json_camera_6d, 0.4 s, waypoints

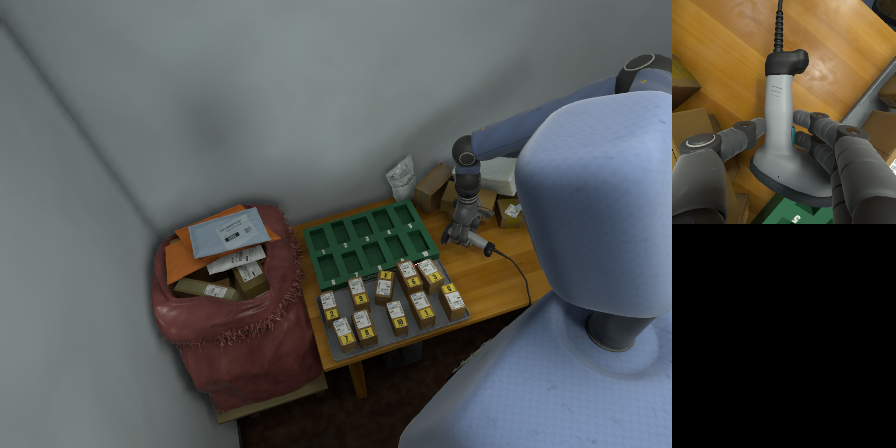R 454 43 1449, 22 68 70, -65 63 -42, 32, tips 0 -33 175, 15 19 178, -15 23 177. Base. Camera 2034, -11 -63 -77
{"arm": {"position": [0.454, 0.043, 1.449], "rotation": [0.725, 0.364, -0.585, -0.653, 0.633, -0.416], "gripper": 0.032, "thumb": [0.000, -0.033, 0.175], "index": [0.015, 0.019, 0.178], "middle": [-0.015, 0.023, 0.177]}, "base": [0.000, 0.000, 0.000]}

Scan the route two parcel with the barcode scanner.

{"arm": {"position": [0.364, 0.008, 1.359], "rotation": [0.906, 0.173, -0.386, -0.339, 0.842, -0.420], "gripper": 0.017, "thumb": [0.000, -0.005, 0.165], "index": [0.015, -0.007, 0.166], "middle": [-0.015, 0.005, 0.170]}, "base": [0.000, 0.000, 0.000]}
